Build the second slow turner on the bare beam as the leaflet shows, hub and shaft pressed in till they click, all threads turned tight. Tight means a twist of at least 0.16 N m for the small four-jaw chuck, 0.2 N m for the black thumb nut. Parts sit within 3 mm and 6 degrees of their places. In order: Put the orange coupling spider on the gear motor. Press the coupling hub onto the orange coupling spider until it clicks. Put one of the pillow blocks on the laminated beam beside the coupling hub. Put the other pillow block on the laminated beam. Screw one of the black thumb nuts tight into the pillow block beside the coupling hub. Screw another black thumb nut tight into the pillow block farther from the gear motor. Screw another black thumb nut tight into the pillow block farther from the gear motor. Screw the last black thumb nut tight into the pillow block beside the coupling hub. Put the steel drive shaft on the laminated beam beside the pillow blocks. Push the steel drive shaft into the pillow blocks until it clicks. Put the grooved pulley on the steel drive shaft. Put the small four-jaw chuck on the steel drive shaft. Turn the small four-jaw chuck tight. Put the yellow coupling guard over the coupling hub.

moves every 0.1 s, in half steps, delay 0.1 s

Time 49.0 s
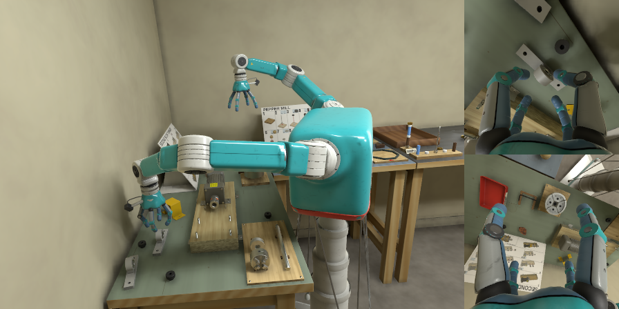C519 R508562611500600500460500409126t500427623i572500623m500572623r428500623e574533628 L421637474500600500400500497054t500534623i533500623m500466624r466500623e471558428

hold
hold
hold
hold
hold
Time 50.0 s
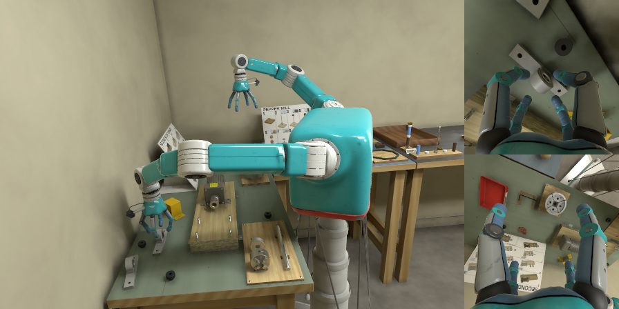C519 R508562611500600500460500409126t500427623i572500623m500572623r428500623e574533628 L420644475500600500400500497054t500534623i533500623m500466624r466500623e470562430

L502522500
L502510498
L502502498
hold
hold
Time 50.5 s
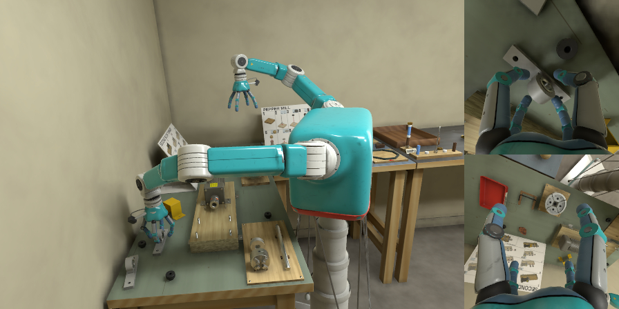C519 R508562611500600500460500409126t500427623i572500623m500572623r428500623e574533628 L421649476500600500400500498054t500534623i533500623m500466624r466500623e470566431

Lt500494500i495500500m500506500r504500500
hold
Lt500494500i495500500m500506500r504500501
Lt500494500i495500500m500506500r504500501
Lt500494500i495500500m500506500r505500500
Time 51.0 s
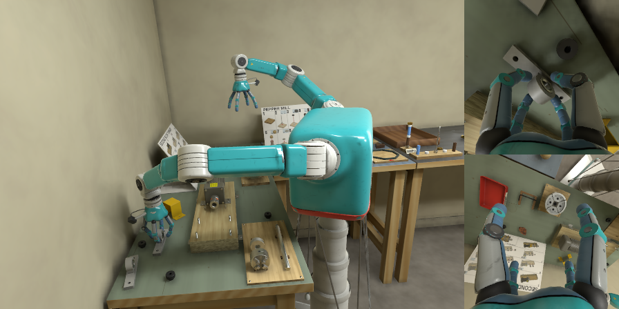C519 R508562611500600500460500409126t500427623i572500623m500572623r428500623e574533628 L421649476500600500400500497043t500528623i529500623m500472624r470500623e470566431

Lt500494500i495500500m500506500r506500500
Lt500494500i499500500m500506500r506500500
Lt500494500m500506500r501500500
Lt500494499m500506499
Lt500494499m500506499
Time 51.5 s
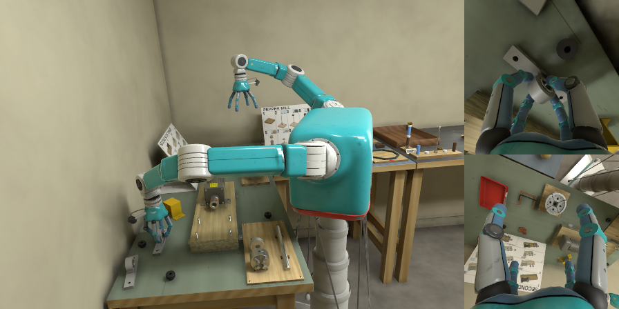C519 R508562611500600500460500409126t500427623i572500623m500572623r428500623e574533628 L421649476500600500400500497025t500519624i526500624m500480624r474500624e470565431

Lt500495500m500506500r501500499
Lt500496500m500505500
Lt500496500m500505500
Lt500495500m500506500
Lt500498500i498500499m500502499
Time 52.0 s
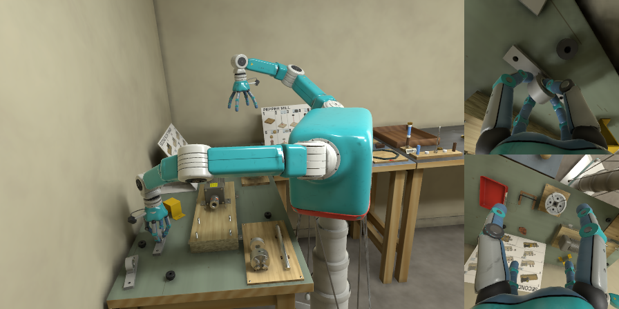C519 R508562611500600500460500409126t500427623i572500623m500572623r428500623e574533628 L421649476500600500400500497010t500511623i526500624m500488624r474500623e470565431

Lt500495496i489500496m500509494r510500496
Lt500489493i481500492m500517489r519500492
Lt500485490i476500488m500522485r524500488
Lt500488493i479500491m500518489r521500491
Lt500491495i481500492m500509495r519500492
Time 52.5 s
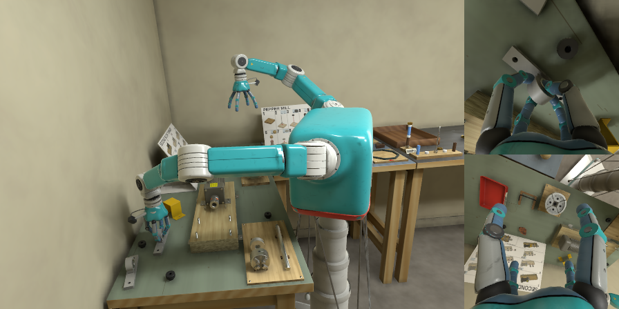C519 R508562611500600500460500409126t500427623i572500623m500572623r428500623e574533628 L421649476500600500400500497000t500508622i524500623m500496619r476500622e470566431

Lt500493496i483500493m500505498r517500493
hold
Li483501493m500506496r517501493
L502486500i483501493m500507496r517501493
L502466500
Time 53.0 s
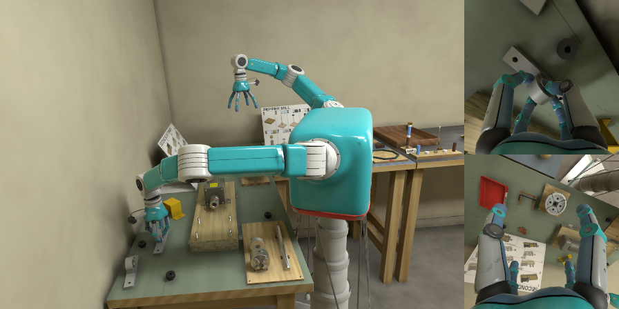C519 R508562611500600500460500409126t500427623i572500623m500572623r428500623e574533628 L421649476500600500400500497000t500509622i524500623m500495620r476500622e470566431

L508444501500508500500i483501493r517501493
L522424504500518500500t500491495i482502492m500508495r518502492
L544420508500536500500i482502492r518502492
L567428512500558500500t500490494i480502491m500510494r520502491
L585448515500574500500t500489493i477502489m500512492r522502489e519456465
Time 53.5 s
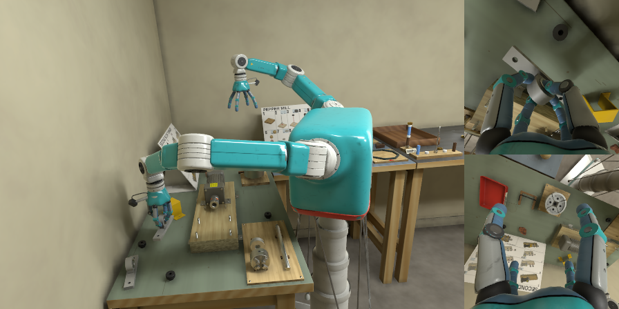C519 R508562611500600500460500409126t500427623i572500623m500572623r428500623e574533628 L427633477500600500402500517000t500509622i524500623m500495620r476500622e472557426

L591468518500580500500t500488493i476502489r523502489e516468471
L591482518500582500500i476502489r523502489e514480475
L591486518500580498500i476503489m500511493r523503489e512484481
L591486516500580498500t500489494i476503489r523503489
L589488516500578498500i476503488r523503489
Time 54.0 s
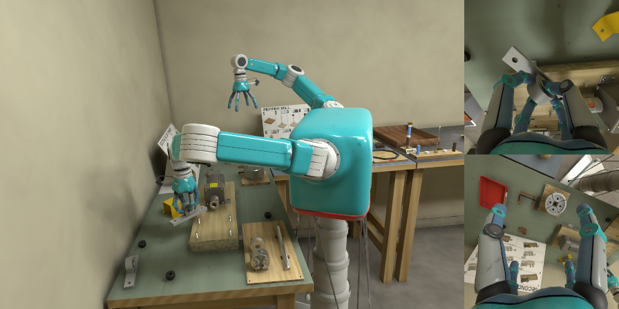C519 R508562611500600500460500409126t500427623i572500623m500572623r428500623e574533628 L449627481500600500434500575000t500508622i524500623m500496620r476500622e476549418

L581494515500572500500i476503488r523503489
L571498514500562500500i476504488r523504489
L555504511500548500500i476504488r523504489
L536510507500532498500i476504488r523504488
L520510504500516498500i476504488r523504488
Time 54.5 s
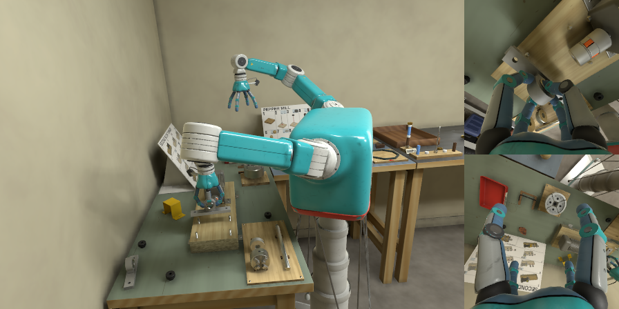C519 R508562611500600500460500409126t500427623i572500623m500572623r428500623e574533628 L469627485499600500490500599000t500508622i524500623m500496620r476500622e477547417

Li476504489r523504489
Li476504488m500510494r523504489
L502496498500500500500i476505488r523504489
Li476505488r523505489
Li476505488r523505489
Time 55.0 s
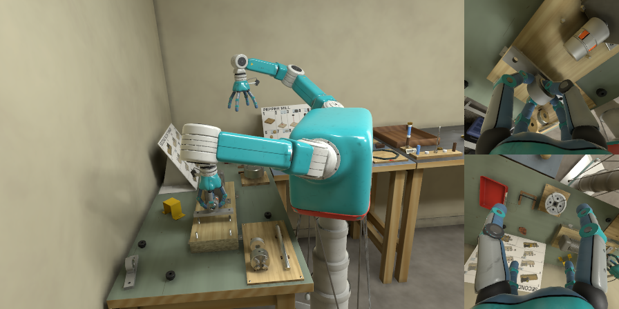C519 R508562611500600500460500409126t500427623i572500623m500572623r428500623e574533628 L471629486500600500498500600000t500508622i524500623m500496620r476500622e476548418

Li476505488r523505489
Li476505488r523505489
Li476505488r523505489
Li476505488r523505489
Li476505488m500509494r523505488
